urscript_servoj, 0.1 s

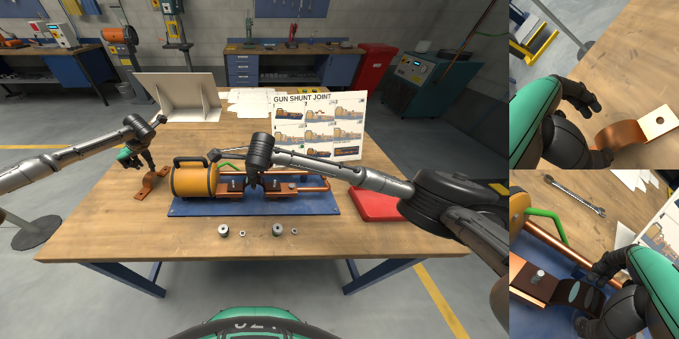R joints 67 26 -77 107 33 -89 76, 478 4 108, 0 0 -100, 100 -1 0, 46, tips 15 16 124, 24 77 125, 7 78 125, -10 40 66, -22 39 59. L joints 73 52 -80 77 43 -88 101, 569 417 72, 0 0 -100, -30 -96 0, 46, tips 15 -16 124, 24 -77 125, 6 -78 125, -10 -40 66, -21 -39 60. Torso joints 332. Base. Head 0 42. Camera 103 0 520, 71 0 -70, 0 -100 0
servoj([1.1766, 0.4543, -1.3488, 1.8704, 0.5716, -1.5462, 1.3214]) # right
rq_move(133) # right
set_thumb([0.015, 0.016, 0.124]) # right
set_index([0.024, 0.077, 0.125]) # right
set_middle([0.007, 0.078, 0.125]) # right
set_ring([-0.010, 0.040, 0.066]) # right
set_little([-0.022, 0.039, 0.059]) # right
servoj([1.2763, 0.9006, -1.3997, 1.3398, 0.7505, -1.5324, 1.7661]) # left
rq_move(132) # left
set_thumb([0.015, -0.016, 0.124]) # left
set_index([0.024, -0.077, 0.125]) # left
set_middle([0.006, -0.078, 0.125]) # left
set_ring([-0.010, -0.040, 0.066]) # left
set_little([-0.021, -0.039, 0.060]) # left
set_torso([0.332])
set_base([0.000, 0.000, 0.0000])
set_head([0.0010, 0.7337])

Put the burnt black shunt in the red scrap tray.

servoj([1.1765, 0.4557, -1.3481, 1.8720, 0.5717, -1.5453, 1.3207]) # right
rq_move(135) # right
set_thumb([0.015, 0.018, 0.124]) # right
set_index([0.024, 0.076, 0.125]) # right
set_middle([0.007, 0.077, 0.125]) # right
set_ring([-0.010, 0.040, 0.065]) # right
set_little([-0.021, 0.039, 0.059]) # right
servoj([1.2756, 0.9005, -1.4011, 1.3418, 0.7483, -1.5305, 1.7676]) # left
set_middle([0.007, -0.078, 0.125]) # left
set_little([-0.021, -0.039, 0.059]) # left
set_base([0.000, 0.000, -0.0001])
